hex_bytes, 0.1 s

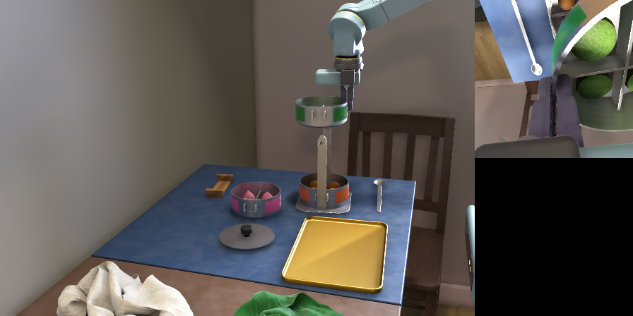R 261 298 1275, 0 100 0, -97 0 23, 3. Camera 566, -1 32 95, 100 4 0

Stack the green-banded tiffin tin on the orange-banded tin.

7F97E3822800800800FFF
